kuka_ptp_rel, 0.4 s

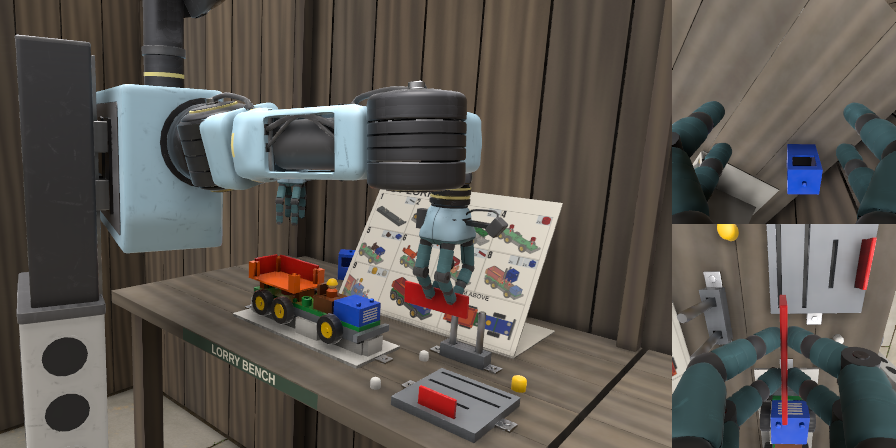R joints 105 74 -105 121 -87 88 29, 403 -288 146, 1 0 -100, -95 -31 0, 0, tips 19 -7 129, 19 7 130, -19 7 130, -19 -7 130. L joints 82 74 -77 111 -90 96 92, 432 331 160, 0 0 -100, 58 81 0, 87, tips 18 52 131, 19 -52 131, -19 -51 131, -19 52 132. Torso joints 649. Base. Camera -141 -899 389, 49 85 -18, 87 -49 4

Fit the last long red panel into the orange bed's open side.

R: PTP_REL {A1 2.78, A2 -14.53, A3 2.36, A4 7.68, A5 5.59, A6 -1.85, A7 22.03}
L: GRIP(87.3)
